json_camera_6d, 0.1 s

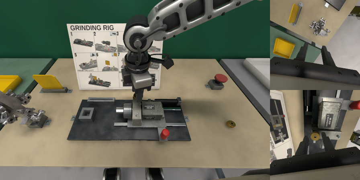R 7 13 395, 0 64 76, 28 73 -62, 40. L -438 -65 238, 0 64 76, 27 74 -62, 40. Base. Head -5 50. Camera 439, 0 -64 -77
{"right": {"position": [0.007, 0.013, 0.395], "rotation": [0.959, -0.215, 0.186, 0.284, 0.734, -0.617], "gripper": 0.040}, "left": {"position": [-0.438, -0.065, 0.238], "rotation": [0.964, -0.206, 0.168, 0.266, 0.736, -0.622], "gripper": 0.040}, "base": [0.000, 0.000, 0.000], "head": [-0.093, 0.872]}

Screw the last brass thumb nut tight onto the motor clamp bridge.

{"right": {"position": [0.007, 0.002, 0.381], "rotation": [0.959, -0.216, 0.185, 0.285, 0.733, -0.618], "gripper": 0.040}, "left": {"position": [-0.438, -0.065, 0.237], "rotation": [0.964, -0.206, 0.168, 0.266, 0.737, -0.622], "gripper": 0.040}, "base": [0.000, 0.000, 0.000], "head": [-0.090, 0.872]}
